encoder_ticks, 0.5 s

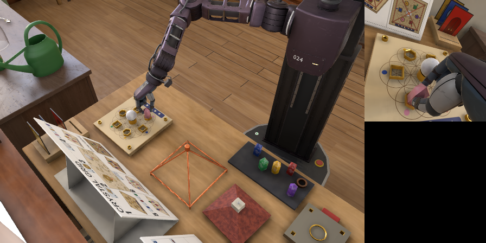R joints 103 73 -122 93 58 -45 80, 534 -425 59, 13 16 -98, 79 -62 0, 9, tips 13 23 104, 13 52 105, 6 37 53, -8 34 48, -18 34 44. Torso joints 572. Base. Camera 1073 186 881, -52 -42 -75, -59 81 -5
3226,2881,662,3103,2708,1533,2953,9,13,23,104,13,52,105,6,37,53,-8,34,48,-18,34,44,572,0,0,2048

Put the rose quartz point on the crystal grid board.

3226,2880,662,3103,2709,1531,2953,22,12,14,104,13,63,105,6,36,58,-8,34,51,-18,34,47,572,0,0,2048
